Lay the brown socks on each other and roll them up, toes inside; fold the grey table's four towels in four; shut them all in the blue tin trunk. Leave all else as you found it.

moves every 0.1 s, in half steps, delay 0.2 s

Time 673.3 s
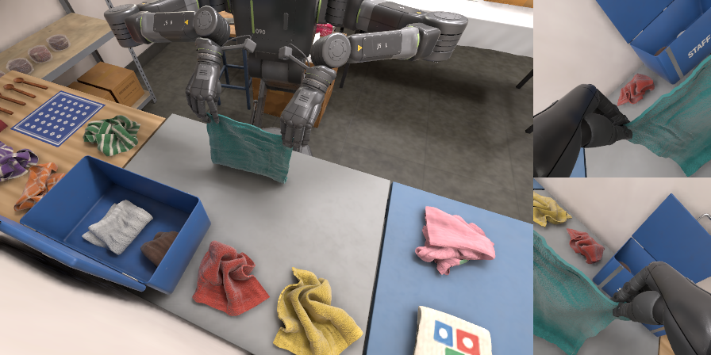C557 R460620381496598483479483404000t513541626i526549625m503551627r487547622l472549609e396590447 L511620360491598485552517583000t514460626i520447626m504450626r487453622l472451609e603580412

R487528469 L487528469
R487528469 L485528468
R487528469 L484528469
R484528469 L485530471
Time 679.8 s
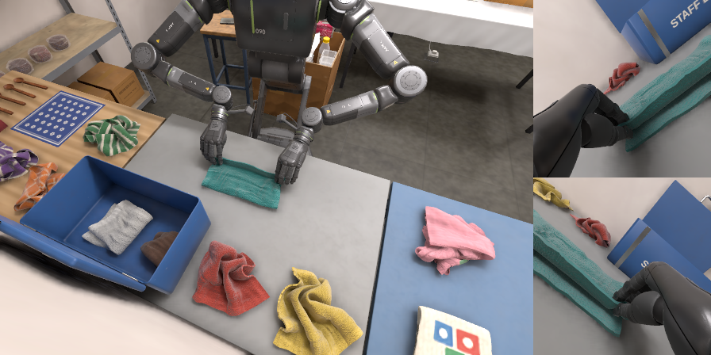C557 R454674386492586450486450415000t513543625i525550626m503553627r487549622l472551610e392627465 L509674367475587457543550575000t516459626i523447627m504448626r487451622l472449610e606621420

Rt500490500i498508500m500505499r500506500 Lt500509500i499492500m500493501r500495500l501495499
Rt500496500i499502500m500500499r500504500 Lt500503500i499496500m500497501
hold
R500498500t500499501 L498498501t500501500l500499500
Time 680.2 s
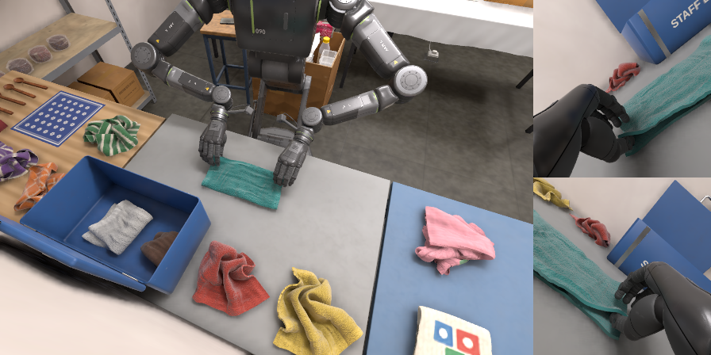C557 R454674386492586450486450415023t515529624i521566625m504566625r488563621l472568610e392627465 L509674367475587457543550575022t515471624i521435625m504434625r487435622l472434609e606621420

R500496500 L497496500
R500494497 L496494498
R500494497 L497494497t500501501
R500494497 L499494498
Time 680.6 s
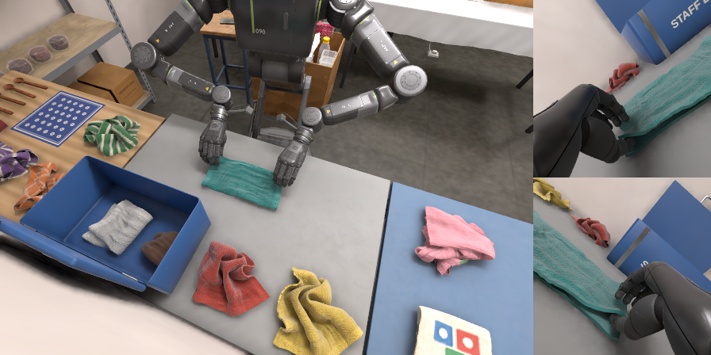C557 R454673386492587451486450415023t515528624i521565625m504566625r487566622l472568609e392627465 L508673367475587457543550575022t515472624i520435625m504434626r487434622l472432609e606621420

R499494498 L499494498
R500494503t500501500 L500494503t500499500
R501496507 L504496507
R502496514 L506496513
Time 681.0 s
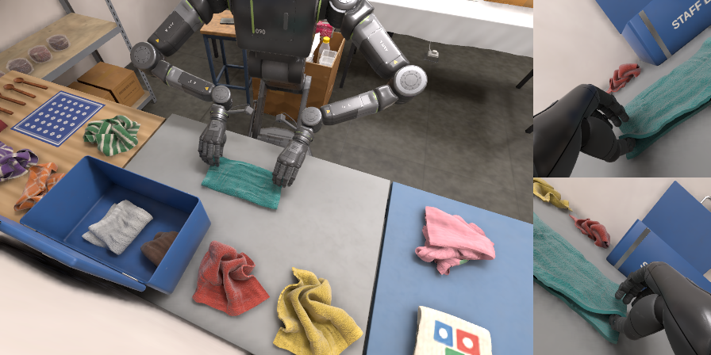C557 R454673385492587451486450415023t515527625i521565625m504566625r487566622l472568609e392627465 L508673366475587457543550575023t515472625i520435625m504434626r487434622l472432609e605620420

R503496519 L510496518e508494503
R504496523 L510496521
R505498525 L510498521
R504496523 L510496521
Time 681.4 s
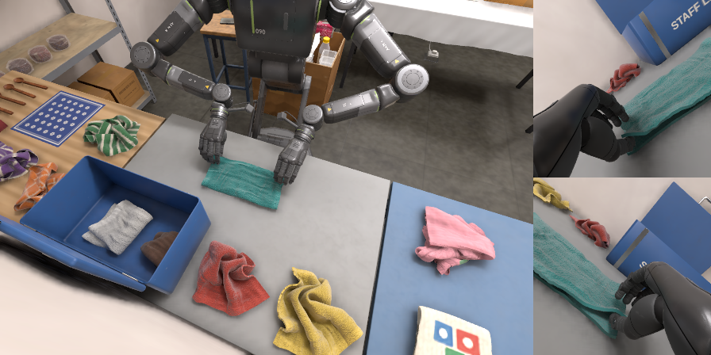C557 R455672389492586450486450415022t515528625i521565625m504566625r487566622l472568609e391627466 L510672369475587457543550575022t515472625i520435625m504434626r487434622l472432609e607619421

R503494521 L511492519
R501488520 L510486518
R501480520e493490501 L510480515499500498500
R500474516 L509474513
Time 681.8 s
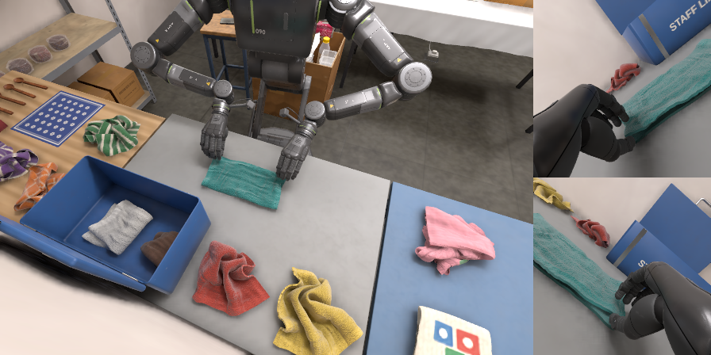C557 R455671393492586450486450415022t515528625i521565625m504566625r487566622l472568609e390628468 L512671373475587457543550575022t515472625i520435625m504434626r487434622l472432609e610619422

R500472516 L508472512
R500474513 L506474510
R499480508 L504480507
R501488504 L501488504
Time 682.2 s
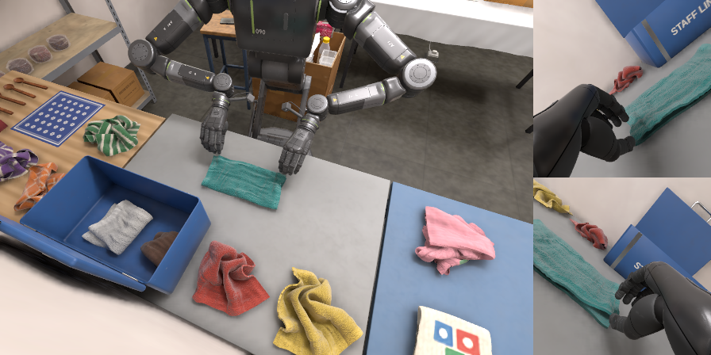C557 R455667395492586450486450415022t515528625i521565625m504566625r487566622l472568609e389626468 L513667375475587456543550575022t515472625i520435625m504434626r487434622l472432609e612617423

L501494502
hold
R498498501
hold
Rt500497500i500503500m500503500r500503500l500503500
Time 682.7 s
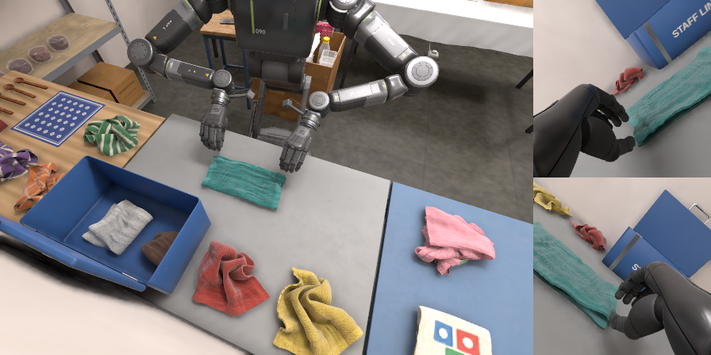C557 R455665396492586450486450415022t515528625i521565625m504566625r487566622l472568609e388625468 L514665375475587456543550575022t515472625i520435625m504434626r487434622l472432609e613616424

R503496497502496499500t500491500i500508500m500508500r500509500l500508500 L506494500
R506492495503490500500t500489500i500511500m500511500r500511500l500511500 L514490498
R512486490507482502500 L528484492502504499500
R517482486510474502500r500504500 L539480490504506499500
R518478482513470500500t500498500 L548474488504506499500e541454526
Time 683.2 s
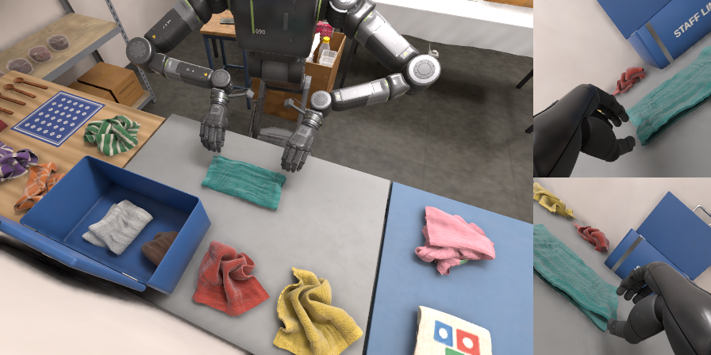C557 R456664395494587452490451413041t515519625i521575625m504575625r487576622l472578610e388624468 L516664375475587457543550575022t515472625i520435625m504434626r487434622l472432609e614615424

R520478480514468501500e485450489 L551472488503508497500
R521476479514466501500e490448485 L551472485503508497500
R523478480513466500500e493450485 L549474487505508496500
R524478479513466500500 L549472487505508496500
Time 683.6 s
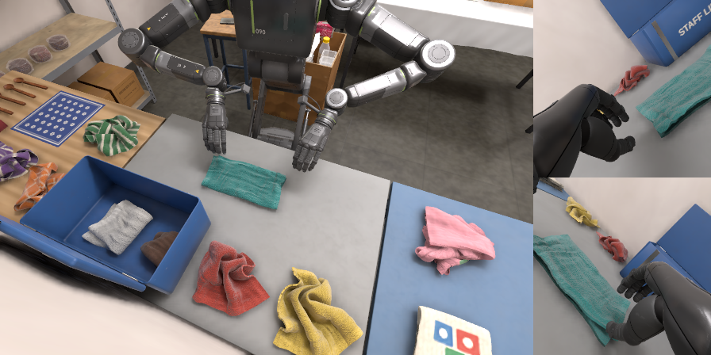C557 R461660392502591459509459409046t515517625i521577625m504577625r487578622l472580609e385617466 L525659372475588460548547574022t515472625i520435625m504434626r487434622l472432609e622607429

R526478478513466502500 L548472488503508497500
R532484475511466504500 L542474488502506499500
R536490472511466506500 L535478488503506497500
R542496466511466506500 L528480489503508497500
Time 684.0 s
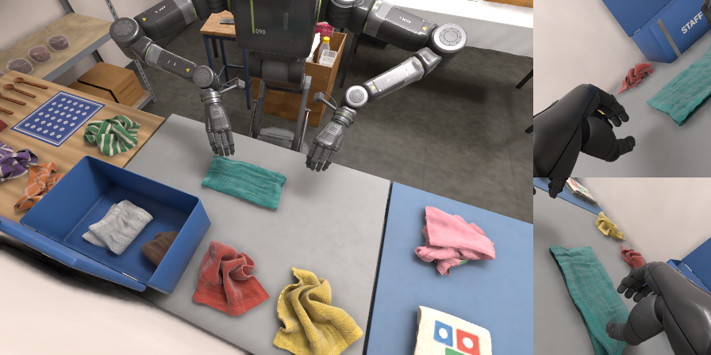C557 R466657387509595469531468411046t515516625i521577625m504577625r487578622l472580609e385607462 L535654370474590464553544572022t515472625i520435625m504434626r487434622l472432609e628600436

R545498464509466508500 L522482492503508497500
R548500464509468508500e551442440 L520482493503506497500
R548500464509466508500 L520482493502506499500
R548500464511466509500 L522482492502508499500
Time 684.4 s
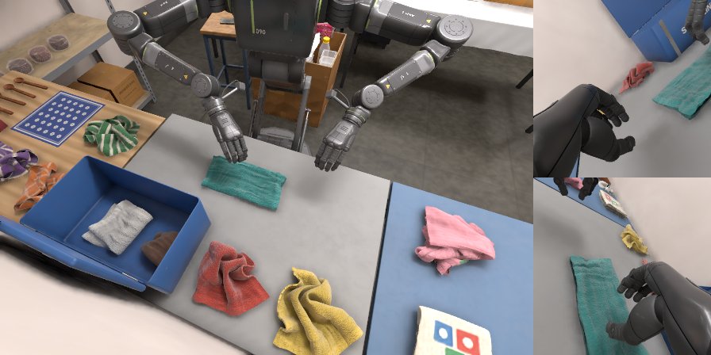C557 R477657380511597480556478420046t515516625i521577625m504577625r487578622l472580609e393594449 L541650367474591468558542570022t515472625i520435625m504434626r487434622l472432609e631595441

R547500462509466511500 L520482493502508499500
R548498461508468509500e573472450 L520480493503506497500
R547498462508468509500e557526462 L520480493503506497500
R548502467509466508500e555554466 L519482491503508497500
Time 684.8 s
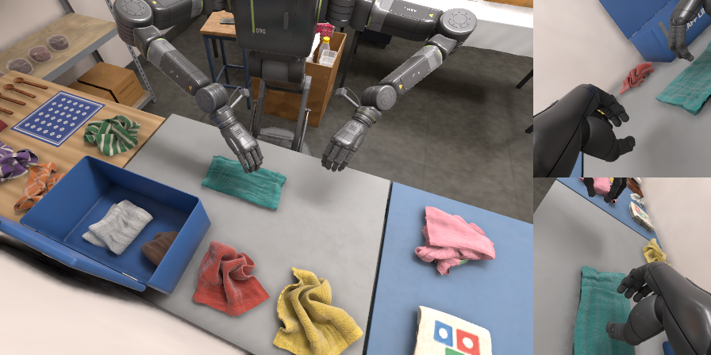C557 R485657373508599488573486433046t515516625i521577625m504577625r487578622l472580609e405583440 L545647366473591470561541568022t515472625i520435625m504434626r487434622l472432609e632592443

R548500467509464508500 L518480493502508499500
R546500468508466506500 L518482493502506499500
R542500472507470508500 L517484496502506499500
R531500478505478506500 L511486498
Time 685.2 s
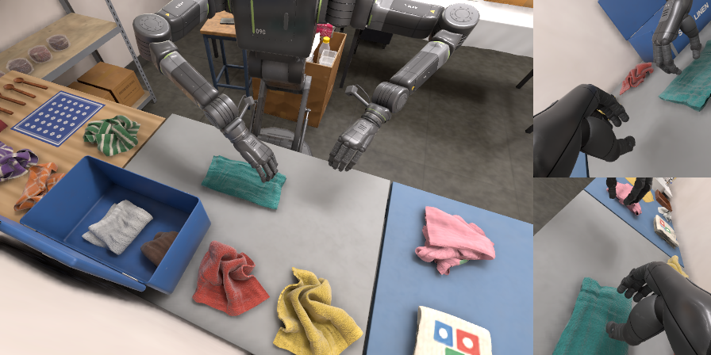C557 R496658365503600497588496453046t515516625i521577625m504577625r487578622l472580609e421593431 L550644363473592473565538566022t515472625i520435625m504434626r487434622l472432609e633589445

R521498487503486503500 L506488500500504500500
R509498495501494502500 L501494502
L498496501
hold
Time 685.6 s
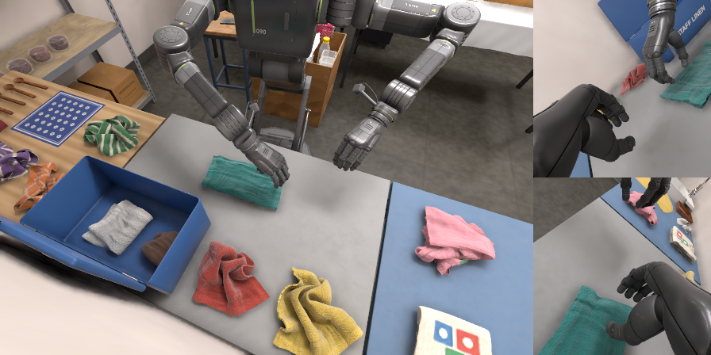C557 R501658361500600500593500464046t515516625i521577625m504577625r487578622l472580609e431597428 L552642363472592474567538564022t515472625i520435625m504434626r487434622l472432609e634589446

hold
hold
R500506500498498501500
R503518497
R509534495500496500500
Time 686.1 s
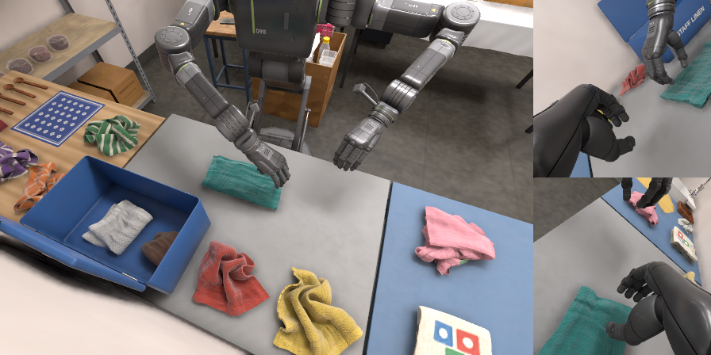C557 R501658361500600500593500464046t515516625i521577625m504577625r487578622l472580609e431597428 L552642363472593474567538564022t515472625i520435625m504434626r487434622l472432609e634589446

R513544491499496498500
R516550491499494498500
R513548491500494500500
R509538495
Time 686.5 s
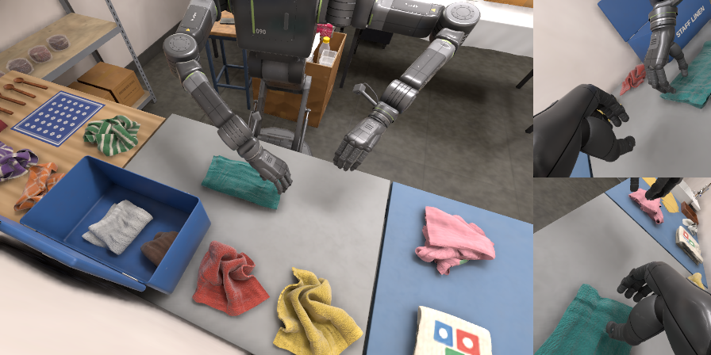C557 R504667359500600500594500467046t515516625i521577625m504577625r487578622l472580609e438604428 L552642363472593474567538564022t515472625i520435625m504434626r487434622l472432609e634589446

R506530498
R501520502
R498516501
R498510501
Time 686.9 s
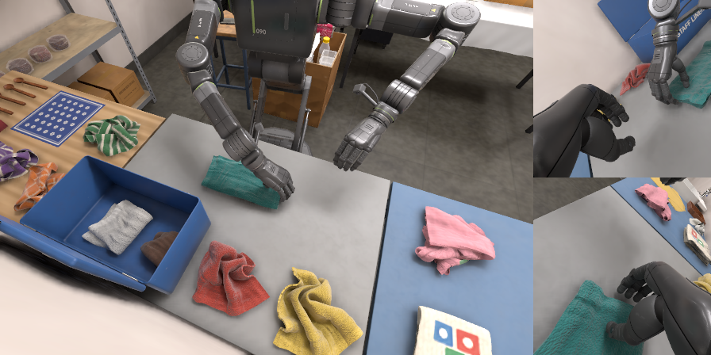C557 R506674358500600500595500468046t515516625i521577625m504577625r487578622l472580609e444609428 L552642363472593474567538564022t515472625i520435625m504434626r487434622l472432609e634589446

R500506503
hold
hold
R497502503t500503500i500498500m500498500r500498500l500498500
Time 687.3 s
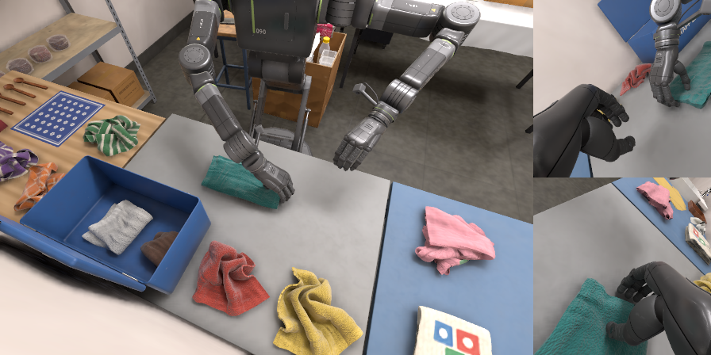C557 R506675358500600500595500468046t515516625i521577625m504577625r487578622l472580609e444609428 L552642363472592474567538564022t515472625i520435625m504434626r487434622l472432609e634589446

R494502502t500505499m500499500r500494500l500494500
R493502504t500503500m500498500r500498500l500499500
Rt500505500i500498500r500495500l500496500
R495502504t501514498i500493499m500496499
R494502505t502523495i500488498m500494499r500496500l500496500
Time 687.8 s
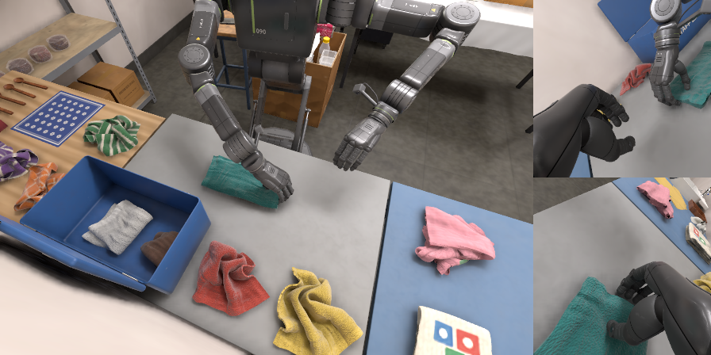C557 R505676358500600500595500468042t515519624i521575625m504576625r487574622l472576609e444609428 L552642363472593474567538564022t515472625i520435625m504434626r487434622l472432609e634589445

R494502505t502524493i499487497m500492498r500497500l500496500
R494500505t502518495i499489498m500492499r500496500l500495500
Ri500492498m500493499r500495500l501494500
R494498502t500508498i500493499m500495500r500495500l501495500
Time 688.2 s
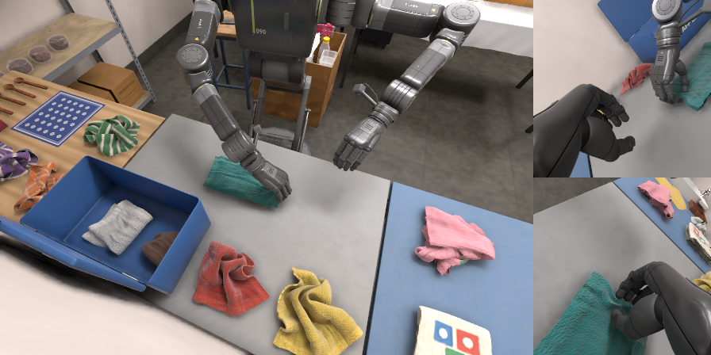C557 R504676358500600500595500468014t516538620i521564623m504570624r487570622l472572609e443610428 L552642363472593474567538564022t515472625i520435625m504434626r487434622l472432609e634589445

R493500504i500492498m500495499r500495500l500496500
Rt500508497i500491498m500495499r500496500l500496500
R494500505r500496500
R493500504t500509497i500491498m500495499l500498500
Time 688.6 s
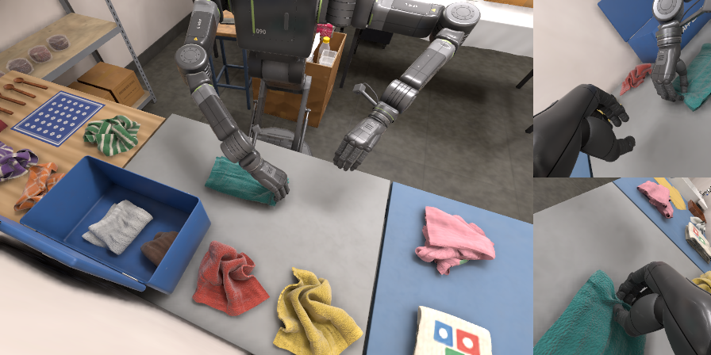C557 R503676359500600500595500468006t517542620i521562624m504564624r487564622l473565610e441610428 L552642363472593474567538564022t515472625i520435625m504434626r487434622l472432609e634589446

R493500504t501511496i499490497r500498500l500498500
R493500504t501512496i499489497m500494499r500498500
R491500505t501513495r500498500l500498500
R491500505i500488496m501494498r500498500l500498500
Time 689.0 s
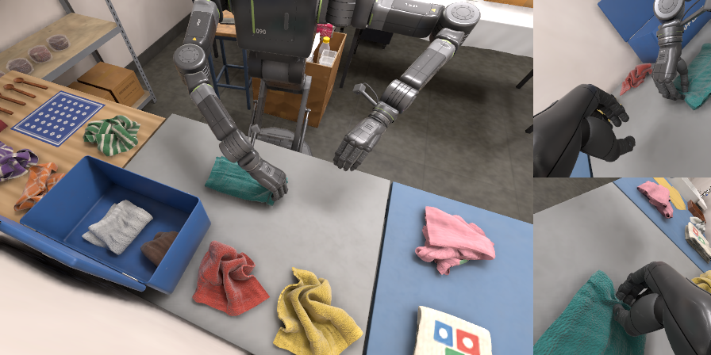C557 R503676359500600500595500468005t517542621i521561624m504562624r487560622l472561610e440610429 L552642363472593474567538564022t515472625i520435625m504434626r487434622l472432609e634589445

R493500504t501514494i500487496m501493498r500497500l500498500
R493500504
Rt501515494l500499500
Ri499487496l500499500
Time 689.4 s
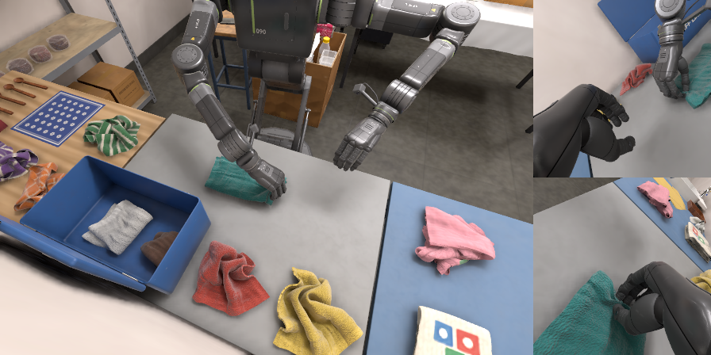C557 R502676359500600500595500468004t517542621i521561625m504561625r487558622l472559610e439610429 L552642363472593474567538564022t515472625i520435625m504434626r487434622l472432609e634589445

Rm500493497r500499499l500499500
Rt501516493i499486495r500498499l500498500
Rm500492497
hold
Rr500499500
Rt501517493
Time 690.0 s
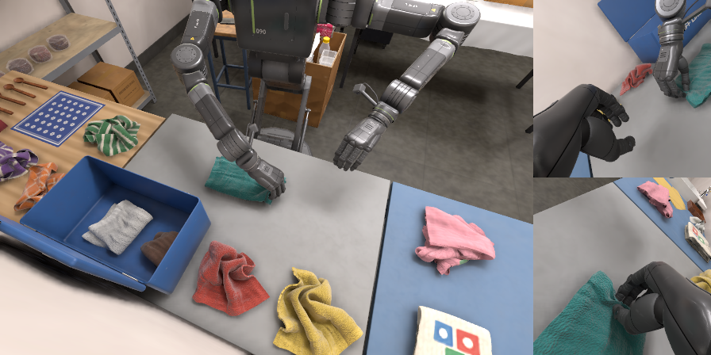C557 R501676359500600500595500468003t517542622i521560625m503560625r487555622l472556610e439610429 L552642363472593474567538564022t515472625i520435625m504434626r487434622l472432609e634589445

hold
Ri499486495
R497498503i499485495r500499500l500499500
R497494503
R497488503t501517492m501492497
R497482503t501518492
R497478503r500499500
R497474503
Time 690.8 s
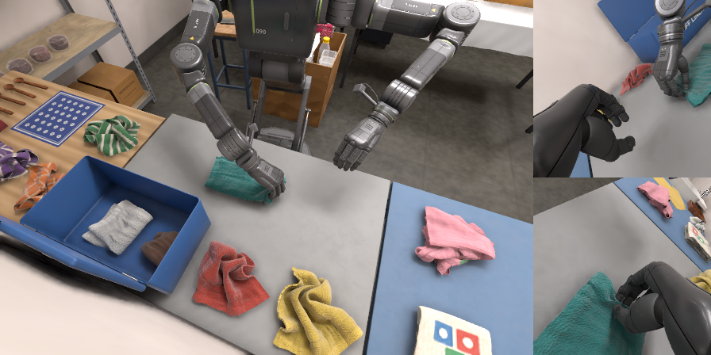C557 R501674360500600500595500468002t517542622i520560625m504559625r487554622l472556610e438609429 L552642363472593474567538564022t515472625i520435625m504434626r487434622l472432609e634589445

R497472503i500485495
R495468504l500499500
R493464504r500499500
R491464505t501519492i499485494m501492497
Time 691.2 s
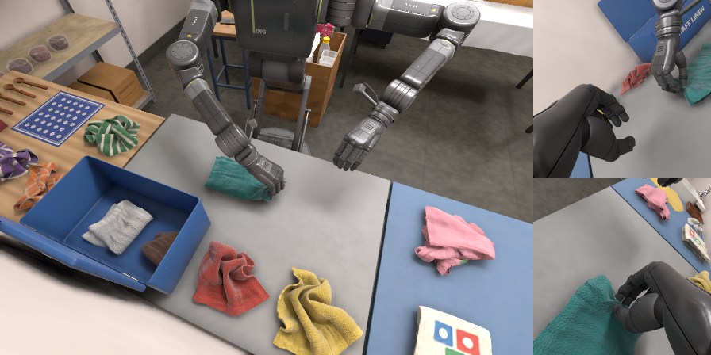C557 R501670360500600500595500468002t517542622i520560626m504559625r487554622l472555609e436607429 L552642363472593474567538564022t515472625i520435625m504434626r487434622l472432609e634589446

R490462503
R493462504
R493464504i499484494r500499500
R493472504l500499500
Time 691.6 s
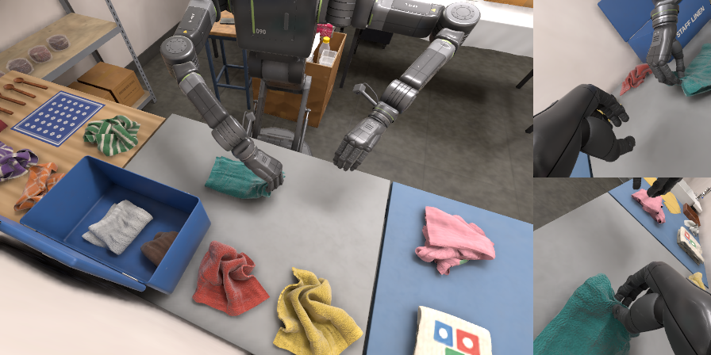C557 R499663360500600500595500468002t517542622i521559626m504558625r487553622l472555609e433603429 L552642363472593474567538564022t515472625i520435625m504434626r487434622l472432609e634589446

R493478504t501519491
hold
R500492503
R500496503
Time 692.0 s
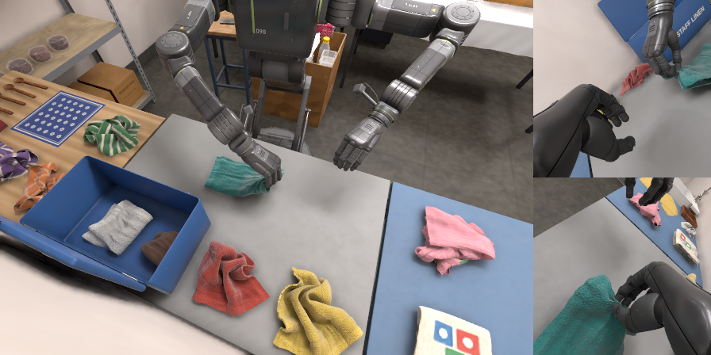C557 R498658360500600500595500468002t517542622i521559626m504558626r487552622l472554609e431600429 L552642363472593474567538564022t515472625i520435625m504434626r487434622l472432609e634589446

hold
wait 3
R497498503
hold
hold
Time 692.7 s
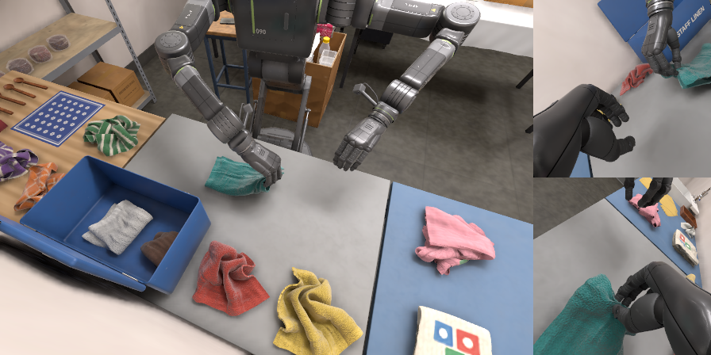C557 R498657360500600500595500468002t517542622i521559626m504558626r487552622l472554609e431600429 L552642363472593474567538564022t515472625i520435625m504434626r487434622l472432609e634589446

hold
R495492504
R491484505
R487470506e487480500
R482462507e483474502
R481454511e478472505
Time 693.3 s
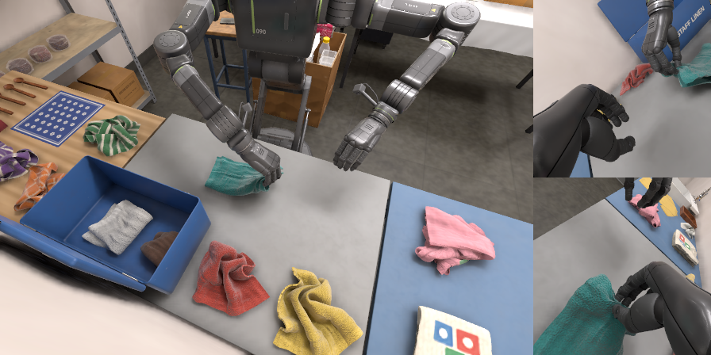C557 R497656361500600500595500468002t517542622i521559626m504558626r487552622l472554609e430599429 L552642363472593474567538564022t515472625i520435625m504434626r487434622l472432609e634589446

R478450511e478474505
R478448511e480472504
R478450511e480474507
R478450511e481474506
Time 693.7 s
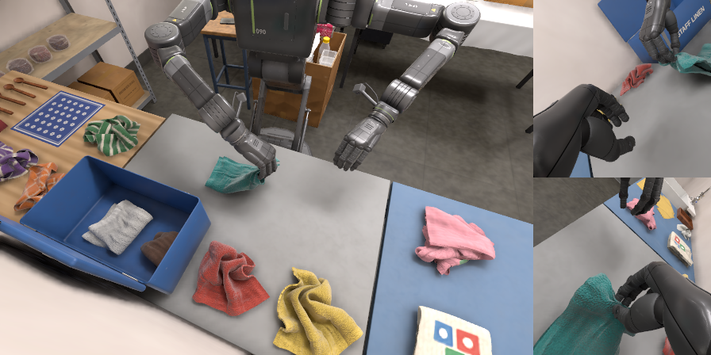C557 R493647362500600500595500468002t517542622i521559626m504558626r487552622l472554609e424592430 L552642363472592474567538564022t515472625i520435625m504434626r487434622l472432609e634589446

R477448510e482474507
R479450510501500502500e488474505
R481446509e491470505
R484448509503500503500
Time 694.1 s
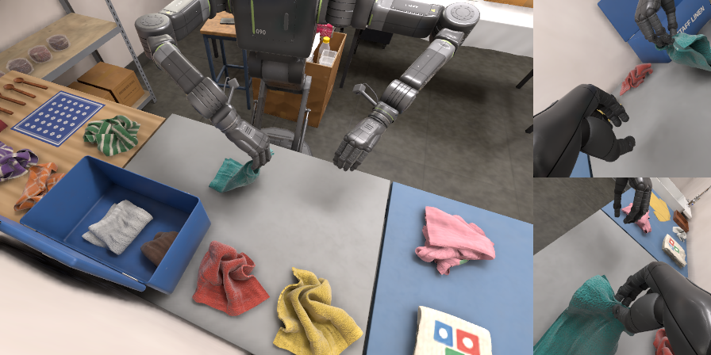C557 R489638364500600500595500468002t517542622i521559626m504558626r487552622l472554609e420589431 L552642363472593474567538564022t515472625i520435625m504434626r487434622l472432609e634590446

R484446509501500504500
R485446507502502506500
R484446506502502506500
R484446506502502506500
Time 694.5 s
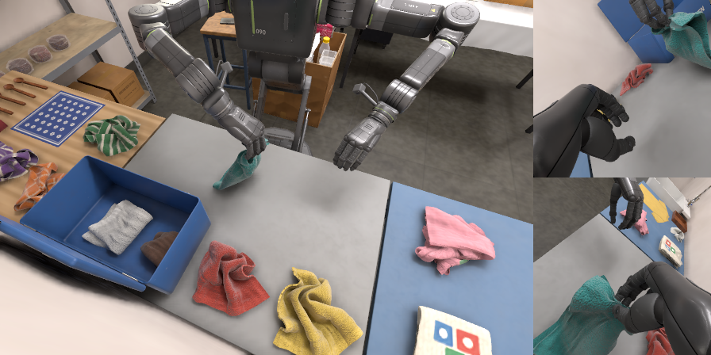C557 R486628365498600501595502468002t517542622i521559626m504558626r487552622l472554609e419583433 L552642363472593474567538564022t515472625i520435625m504434626r487434622l472432609e634589446

R485448507502500506500t501520491
R487446506502500506500
R487448506502502506500e510464505
R485446507501502507500
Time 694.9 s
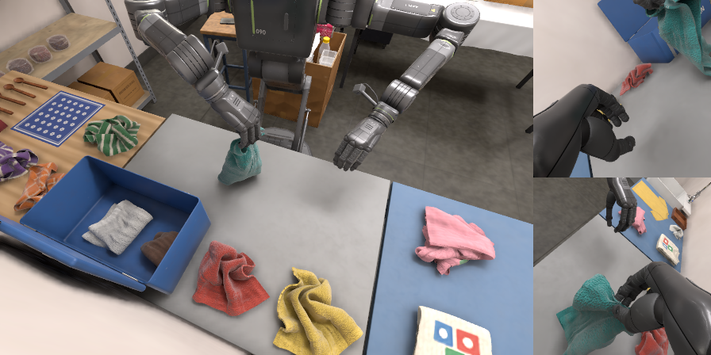C557 R483617366494600502594506467002t517542623i521559626m504558626r487552622l472554609e419577433 L552642363472593474567538564022t515472625i520435625m504434626r487434622l472432609e634589446

R485446507
R485450507501502504500
R487452506501502504500
R491464505501500504500
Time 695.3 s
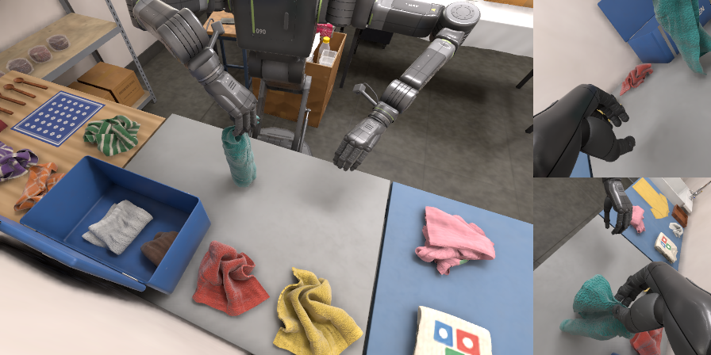C557 R480607367490599503594511467002t517542623i520559626m504558626r487552622l472554609e420570434 L552642363472593474567538564022t515472625i520435625m504434626r487434622l472432609e634589446

R493476504503500503500
R495488504
hold
hold
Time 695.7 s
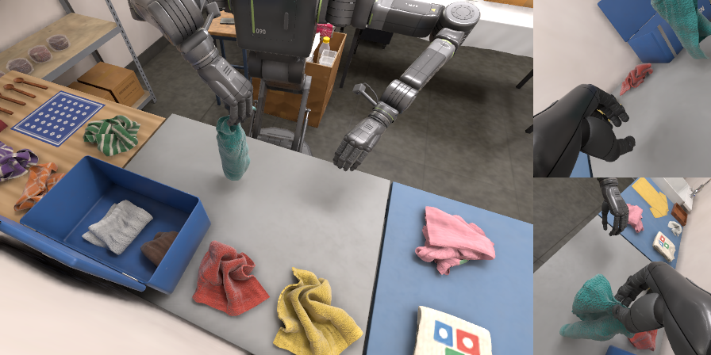C557 R478600367487599505593514466002t517542623i520559626m504558626r487552622l472554609e422566435 L552642363472593474567538564022t515472625i520435625m504434626r487434622l472432609e634589446

hold
hold
hold
hold
